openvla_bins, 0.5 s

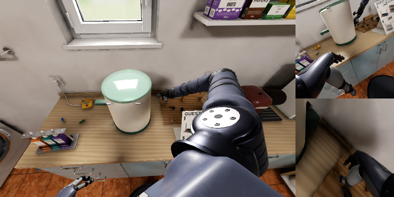R 138 22 953, -1 69 73, -21 -71 67, 21, tips 15 22 124, 15 72 125, 6 43 74, -10 40 66, -21 39 60. L -262 416 475, 33 59 74, -7 80 -60, 96, tips 15 12 123, 21 -106 124, 4 -106 125, -13 -107 122, -28 -104 102. Base. Head -44 47. Camera 777, 0 -68 -73

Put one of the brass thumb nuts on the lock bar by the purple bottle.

126 148 147 128 128 128 55 128 128 128 128 128 128 128 128 128 128 128 128 128 128 128 128 128 128 128 128 128 255 128 128 128 128 128 128 128 128 128 128 128 128 128 128 128 128 128 128 128 128
